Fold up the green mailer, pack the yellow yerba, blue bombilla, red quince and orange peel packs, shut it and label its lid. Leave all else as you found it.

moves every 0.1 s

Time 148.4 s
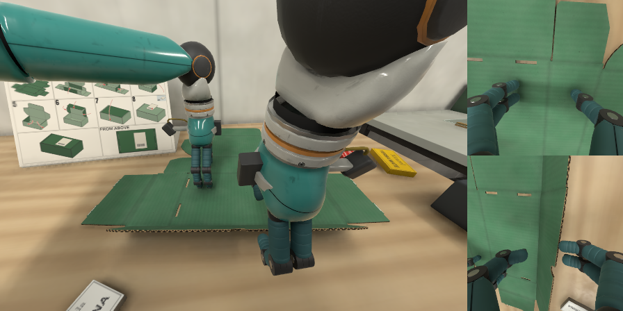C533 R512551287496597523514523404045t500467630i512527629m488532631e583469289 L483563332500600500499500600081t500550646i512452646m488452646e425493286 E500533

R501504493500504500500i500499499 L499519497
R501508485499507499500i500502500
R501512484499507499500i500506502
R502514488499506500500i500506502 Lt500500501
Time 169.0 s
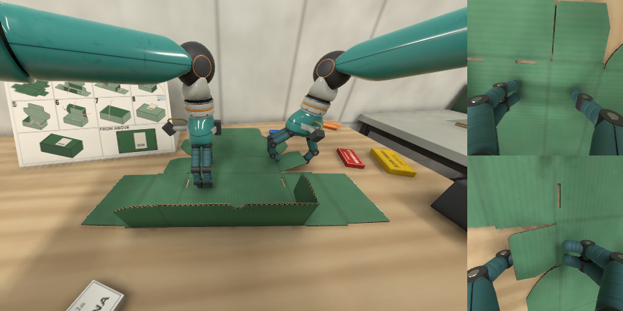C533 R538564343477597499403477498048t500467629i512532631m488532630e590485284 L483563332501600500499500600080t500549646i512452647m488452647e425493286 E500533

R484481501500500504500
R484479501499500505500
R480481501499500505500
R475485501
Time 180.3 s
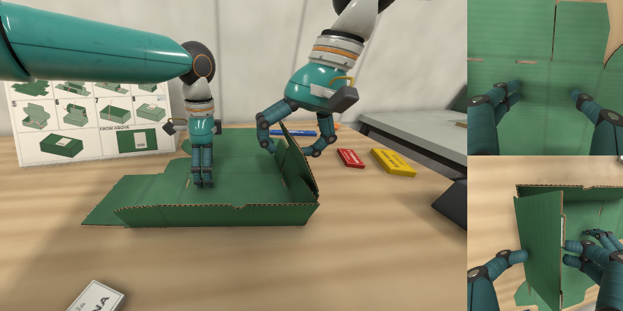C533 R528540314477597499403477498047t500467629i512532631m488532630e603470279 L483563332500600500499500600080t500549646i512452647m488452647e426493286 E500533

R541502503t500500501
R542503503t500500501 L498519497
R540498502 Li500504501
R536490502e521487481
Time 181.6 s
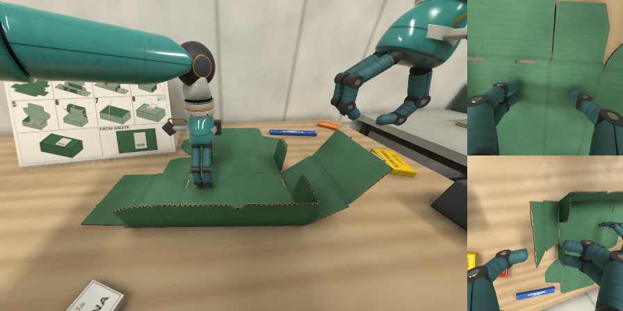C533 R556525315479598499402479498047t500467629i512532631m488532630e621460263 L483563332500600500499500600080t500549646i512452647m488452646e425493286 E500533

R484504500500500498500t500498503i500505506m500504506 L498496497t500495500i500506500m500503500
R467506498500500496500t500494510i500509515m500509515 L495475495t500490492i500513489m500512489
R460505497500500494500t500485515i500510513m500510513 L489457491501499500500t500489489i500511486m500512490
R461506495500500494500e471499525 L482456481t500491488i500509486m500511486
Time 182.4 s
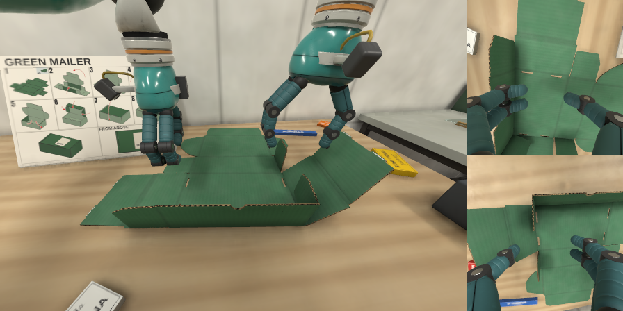C533 R527532311494600499400494498080t500451645i512548646m488548646e600463280 L471540312500600502487499599051t500536633i512468631m488468631e405483281 E500533

R464517495500500494500 L487507449499480500500t500495497i500503499m500503499
R465518495500500494500 L488508449499479500500t500489498i500508497m500508497
R473525496 L489508452498477500500t500499498i500499500m500499500
R482532498500500499500 L491508457498475500500i500497501e485506487
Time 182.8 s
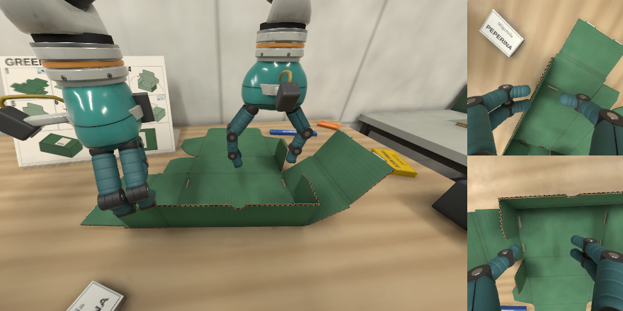C533 R515541310500600499400500498080t500451645i512548647m488548646e585468288 L466543291500600501455499589042t500530630i512471630m488471630e395487274 E500533

R488537499 L495507461499473500500
R490538500e487519502 L496509465499472500500
R494539500 L497522473499473500500
R498536500 L499533482499476500500
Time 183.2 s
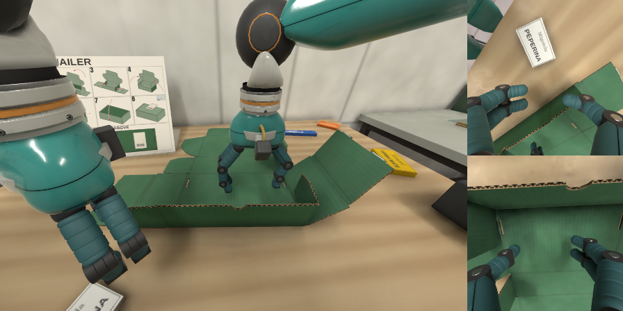C533 R511557310501600499400501498080t500451645i512548647m488548646e579476289 L464550278500600501423500564048t500533630i512468631m488468631e390492269 E500533

R501524499 L500525490499486500500
hold
hold
L500502500
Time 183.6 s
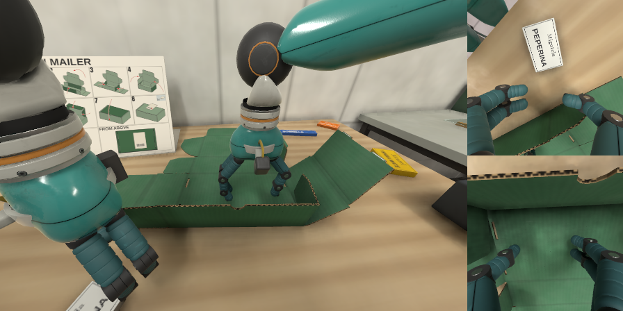C533 R511561310500600500400500498080t500451645i512548647m488548646e578480288 L464554276500600500418500558048t500533630i512468631m488468631e390496267 E500533

L500502500
hold
R500501499
L500501500
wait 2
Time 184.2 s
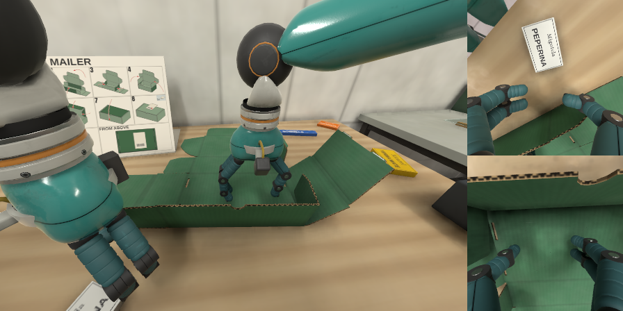C533 R511561310500600500400500498080t500451645i512548647m488548646e578480288 L464554276500600500419500558048t500533630i512468631m488468631e390496267 E500533

hold
R500504499
R500508499
R500512500
R500513500
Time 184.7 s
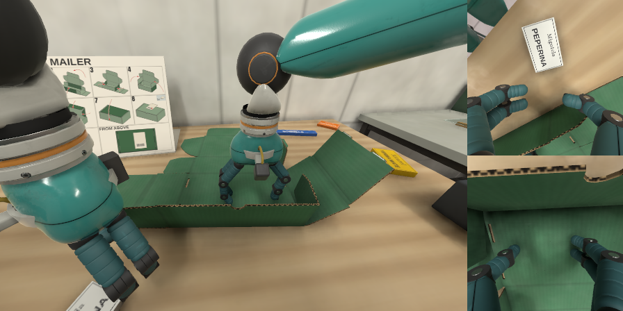C533 R511564310500600500400500498079t500451645i512548646m488548646e578481288 L464554276500600500419500558048t500533630i512468631m488468631e390496267 E500533

R500513499
R501517499500500500500
R501519499
Ri500502501m500503501
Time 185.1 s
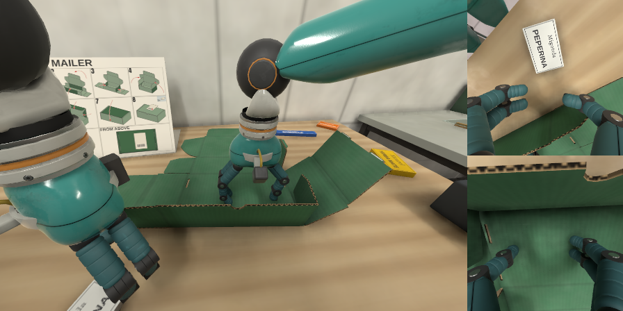C533 R510564310499600501400499498079t500449644i512546646m488546646e578482288 L464555276500600500419500558048t500533630i512468631m488468631e390497267 E500533

R503517499i500503501
Rt500503502i500504502m500504502 L500500502
R502516499t500503502i500504502m500504502
Rm500505502
R502516499t500504501i500505501
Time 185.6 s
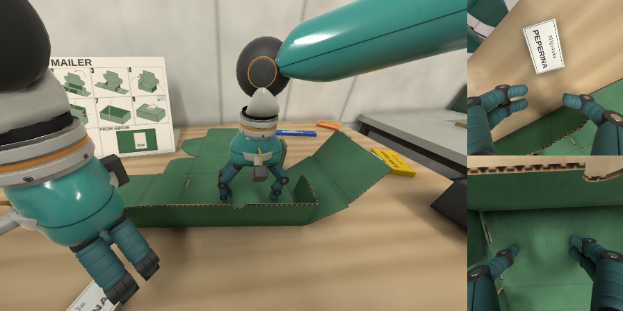C533 R510564310499600501400499498079t500449645i512546647m488546647e578482288 L465555276500600500419500558048t500533630i512468631m488468631e390497267 E500533

Rt500504501m500506501
Ri500506501
Rm500506501
hold
Rt500504501m500506500 L500505503500499500500
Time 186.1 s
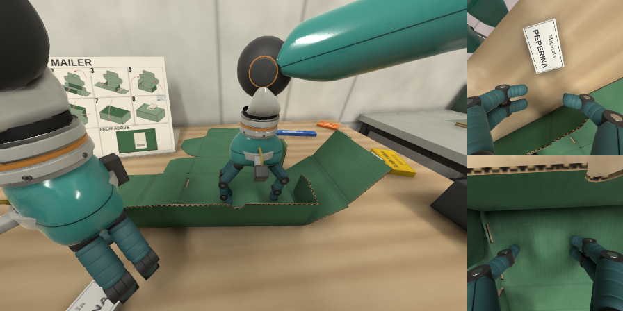C533 R511564310499600501400499498079t500450645i512547647m488547647e578482288 L464555276500600500418500558048t500533630i512468631m488468631e390497267 E500533

R501516499i500506500m500507500 L501514503
L502520503
Ri500506500 L502521504500499500500
Rt500503501 L501517508
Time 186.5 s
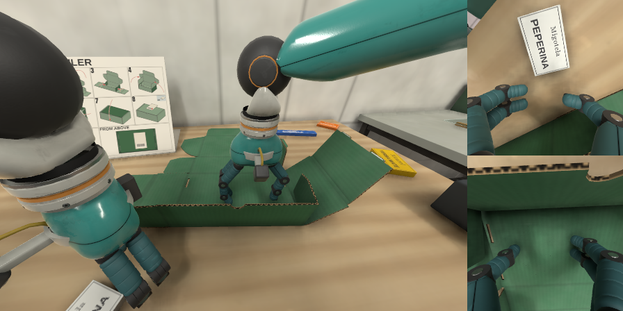C533 R511564310500600501400500498079t500451646i512548647m488548647e578482288 L465563277500600500418500557048t500533630i512468631m488468631e392501266 E500533

L501510515500499500500
L501505520500499500500
Rm500507500 L500503521500499500500
Ri500506500 L499502523500500500500
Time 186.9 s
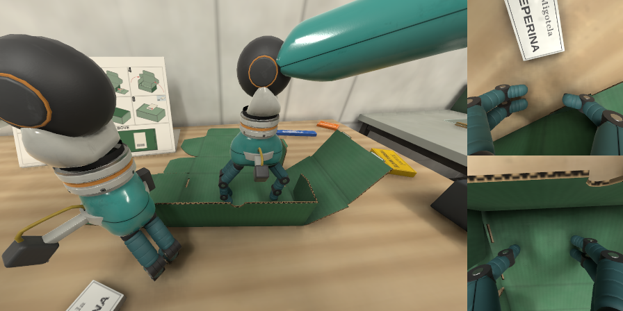C533 R511564310500600501400500498079t500451646i512548647m488548647e578482288 L465565285499600500417500556048t500533630i512468631m488468631e393501267 E500533

L498501526500502500500
Rt500502501 L499500524500508500500
L500500517500514499500
L501500511500517500500
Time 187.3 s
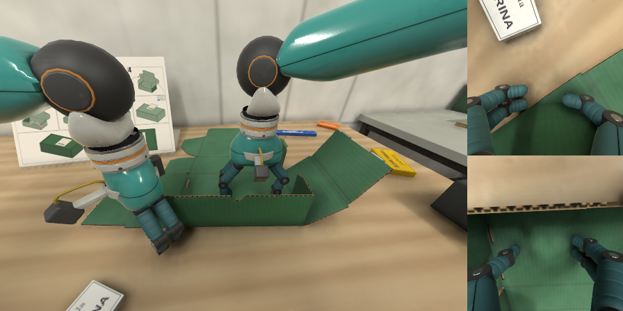C533 R511564310500600501400500498079t500452646i512548646m488548647e578482288 L465565293500600500426500567048t500533630i512468631m488468631e395499270 E500533

L501500510500518500500
L505498510500521500500
L509495511500526500500
Rt500501500 L516490511500523500500
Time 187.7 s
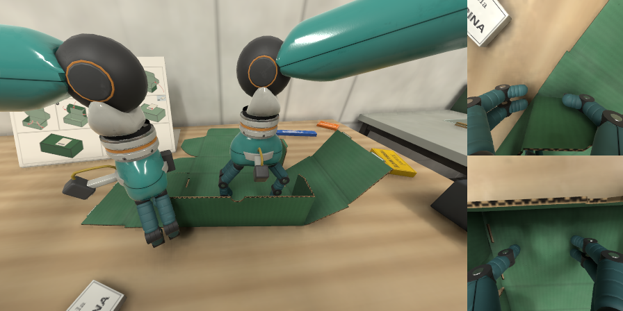C533 R511564310500600501400500498079t500451646i512548646m488548646e578482288 L468563297500600501452499588048t500533630i512468631m488468631e397496273 E500533

L521485508499514500500
Ri500506501 L525484504499503500500
L528486501500492500500
L527491499500483500500t500500499m500502499
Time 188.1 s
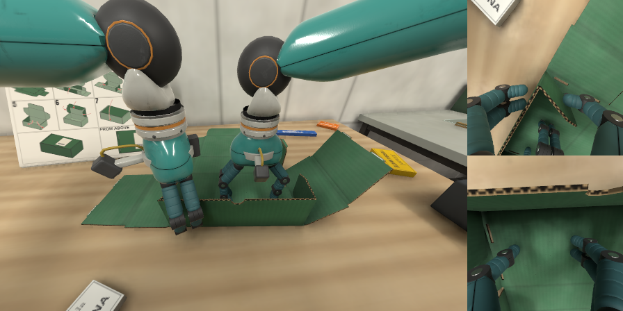C533 R511564310500600501400500498080t500451645i512548646m488549647e578482288 L479557298499600500452500588049t500534630i512468631m488466631e406495279 E500533

L525496498500476500500
R500517499i500507501 L521499496500474500500m500503499
L516500496500475500500
Rt500502501m500503500 L512501496500477500500t500499500
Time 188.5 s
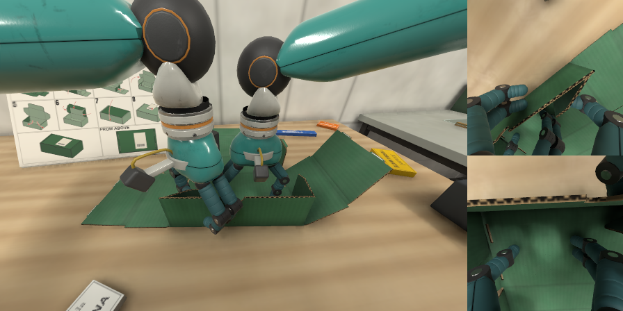C533 R511564310499600500400499498082t500450645i512547647m488552647e578482288 L487556295499600500423500564049t500534629i512468631m488468631e414498281 E500533

L509501497500480500500
R501517499m500500501 L506501498500487500500
Ri500508500m500499500 L503501500500494500500t500498501m500501500
Rt500504500i500501500 L501501501
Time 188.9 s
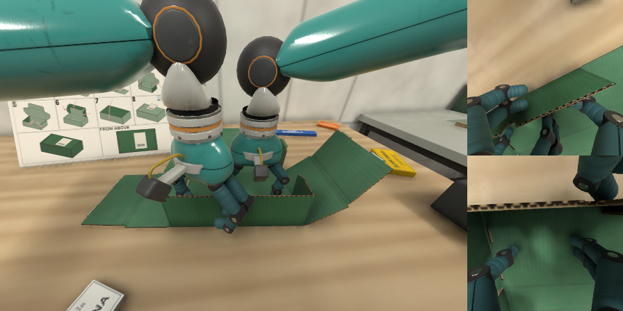C533 R511564310500600500400500498082t500450645i512547646m488553647e578482288 L489556294500600500414499551048t500534630i512468631m488469630e416500281 E500533

Rt500508500i500497500m500495500
Rt500512500i500493500m500492500 Lt500499501
Rt500511501i500495501 Lt500499501
Rt500509501i500497501m500494501 L497500503499506500500m500499500
Rt500507501i500498501m500495501 L492498506499517500500
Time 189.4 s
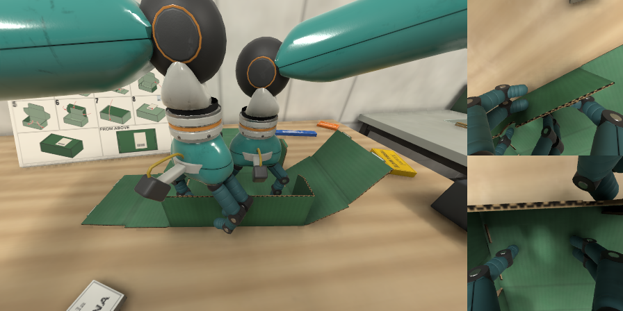C533 R510564310500600501400500498082t500449645i512546646m488552646e578482288 L489556294500600500416500554048t500533631i512468631m488469631e416500281 E500533

Rt500506501i500499501m500497501 L489497508500523500500
Rt500505501i500500501 L488496507500521500500
Rt500504501m500498501 L488495506500518500500
Ri500501501 L487495506500517500500
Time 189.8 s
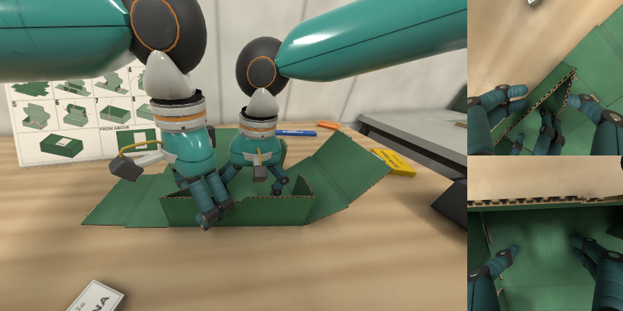C533 R510564310500600501400500498082t500449645i512546646m488552646e578482288 L484554297499600500437499578048t500533631i512468631m488467631e411496281 E500533

L484492506499518500500m500502500
Rt500503501 L478486506499519500500
R503517499 L478480505500510500500t500500499
L484477504500492500500
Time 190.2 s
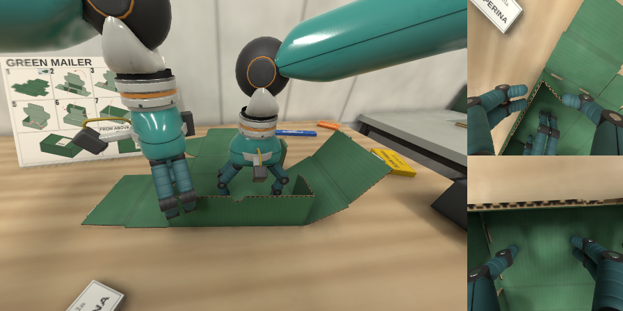C533 R510564310500600501400500498083t500449645i512546646m488552646e578482288 L476548298500600501456499590048t500533631i512468631m488468631e404490279 E500533

Rm500499501 L489482507499481500500t500500499
L490492515499478500500t500500499
L490499520500478500500m500499500
L489501522500478500500
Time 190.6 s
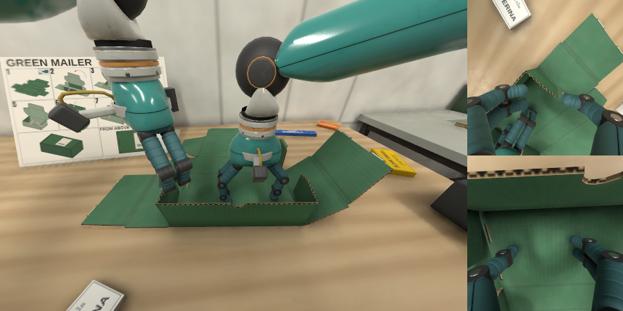C533 R510564310500600501400500498083t500449645i512546646m488552646e578482288 L471543303500600500431500573047t500533630i512468631m488469631e401487278 E500533

L489500522500478500500
L490500521500479501500
L489503524499479498500
L489508529498478494500
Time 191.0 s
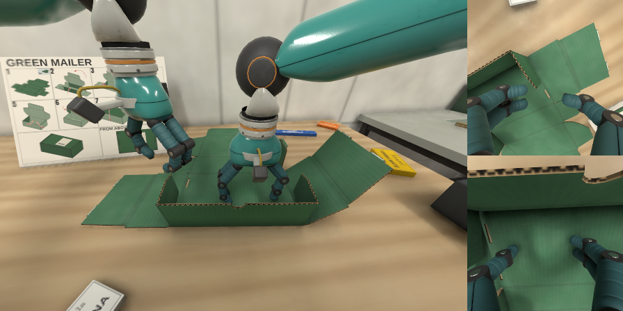C533 R510564310500600501400500498083t500449645i512546646m488552646e578482288 L466543312501600500412501547048t500533630i512468631m488468631e400487278 E500533

L487512531498477491500
L488514531498477490500
L487513532498477490500
L488513532497477491500
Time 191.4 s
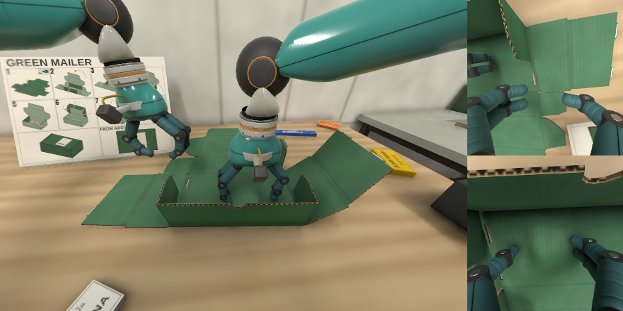C533 R510564310500600501400500498083t500449645i512546646m488552646e578482288 L461548326516599499402516513048t500533630i512468631m488468631e398491275 E500533

L491515530498483493500
L495518526500492496500
L498519524
L499520523
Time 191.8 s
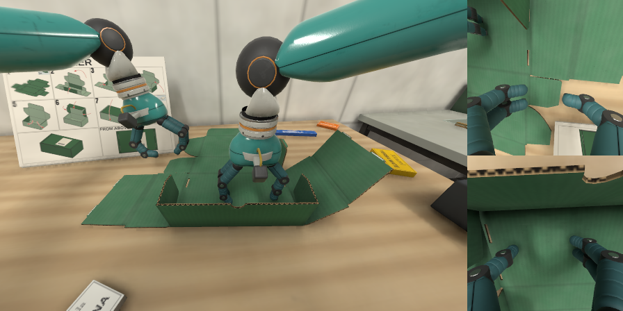C533 R510564310500600501400500498083t500449645i512546646m488552646e578482288 L458555337523597500403523497048t500533630i512468631m488468631e402495276 E500533

L499521518
L500525509
L500521503
L500511501
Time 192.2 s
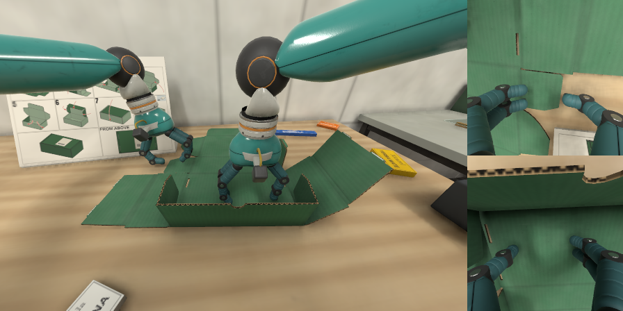C533 R510564310500600501400500498083t500449645i512546646m488552646e578482288 L458564341523597500403523498048t500533630i512468631m488468631e407498278 E500533

hold
hold
hold
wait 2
L500501503
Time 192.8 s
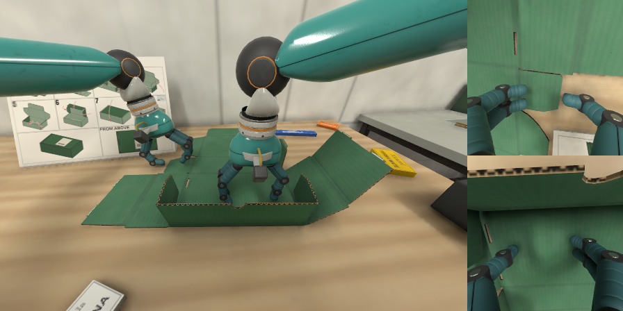C533 R510564310500600501400500498083t500449645i512546646m488552646e578482288 L458564342523597501403523498048t500533630i512468631m488468631e407499277 E500533

hold
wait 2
L501502502
L501504502499501500500
L500505501
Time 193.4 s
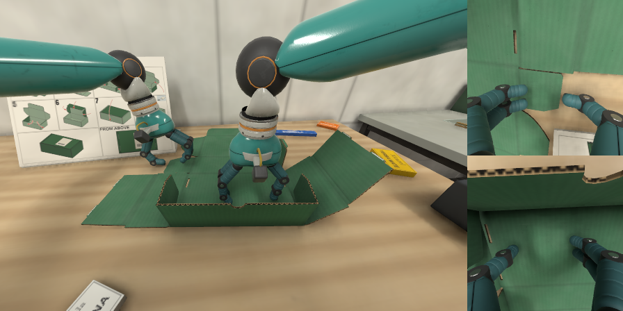C533 R510564310500600501400500498083t500449645i512546646m488552646e578482288 L458564342523597500403523498048t500533630i512468631m488468631e408499278 E500533

L500505501
L500505501
L500505501
L500505502
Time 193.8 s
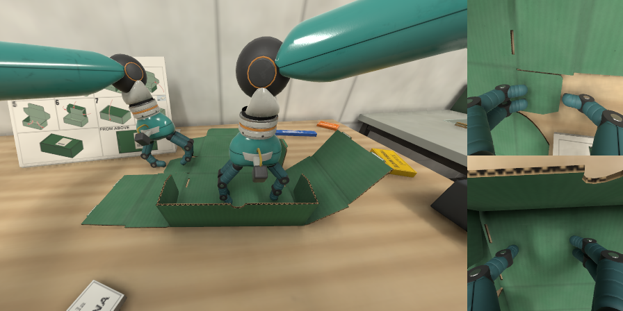C533 R510564310500600501400500498083t500449645i512546646m488552646e578482288 L458566342523597500403523498048t500533630i512468631m488468631e408499278 E500533

L500505502
L500500501
L500500501t500501501
hold
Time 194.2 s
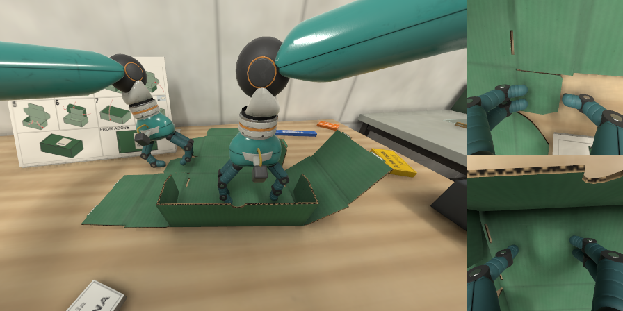C533 R510564310500600501400500498083t500449645i512546646m488552646e578482288 L458566342522597500403522498048t500533630i512468631m488468631e408499278 E500533

hold
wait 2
L503502502
L507502502
L509501501
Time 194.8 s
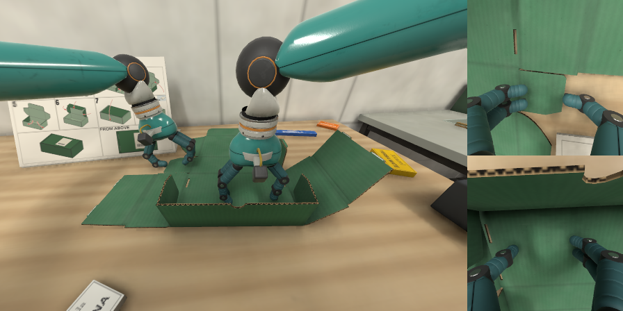C533 R510564310500600501400500498083t500449645i512546646m488552646e578482288 L459566342522597500403522498048t500533630i512468631m488468631e409499278 E500533

L508501501
L507502501
L505502501t500497499
L504501501t500495499
L504499501
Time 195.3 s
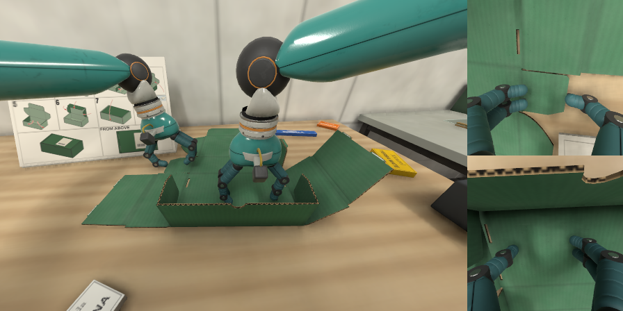C533 R510564310500600501400500498083t500449645i512546646m488552646e578482288 L460566342522598500402522498052t500537630i512468631m488468631e410499279 E500533

L505495501t500494499
L506490501t500493499
L507487501t500492498
L509485501
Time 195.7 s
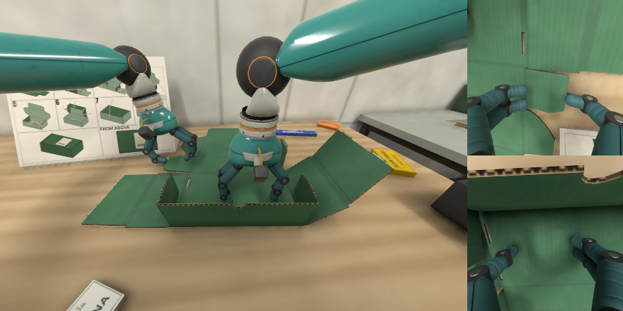C533 R511564310500600501400500498083t500449645i512546646m488552646e578482288 L461562342522598500402522498052t500537631i512468631m488468631e410498279 E500533

L511484501t500491498
L512484501
L512486501t500491498
L512489501t500492498
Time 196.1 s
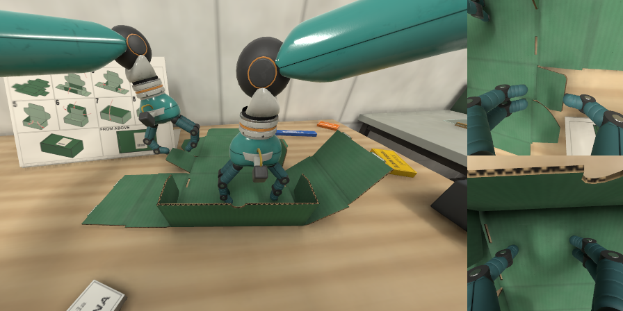C533 R510564310500600501400500498082t500449645i512546646m488552646e578482288 L464554342522598500402522498048t500533629i512468631m488468631e410495280 E500533

L510493502
Lt500496501
L503500502t500498502
L502502501500500500500t500500502
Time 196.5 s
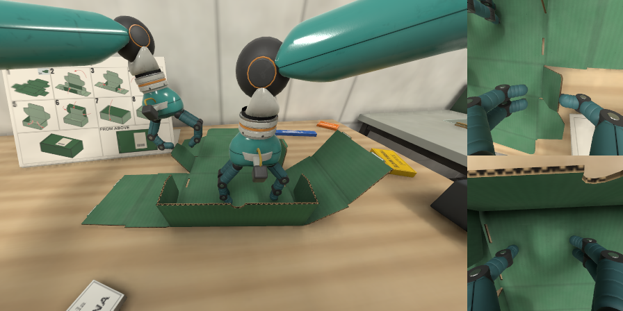C533 R510564310500600501400500498083t500449645i512546646m488552646e578482288 L466552342522598500402522498043t500528628i512468631m488468631e411494281 E500533

Lt500501502
Lt500502502
L497501502t500503502
L492500501500501499500t500503502
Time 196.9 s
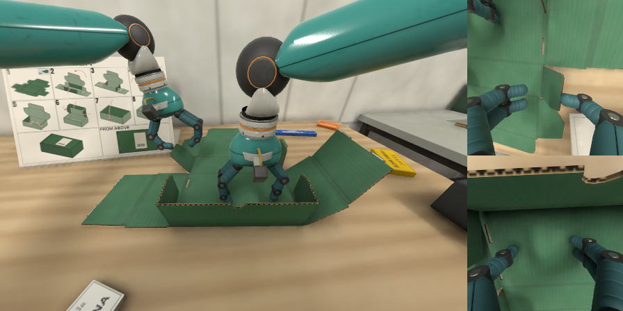C533 R510564310500600501400500498082t500449645i512546646m488552646e578482288 L465551342522598500402522498045t500530630i512468631m488468631e410494281 E500533

L488503501
L488510501500500499500t500502499
L488516501
L488518501
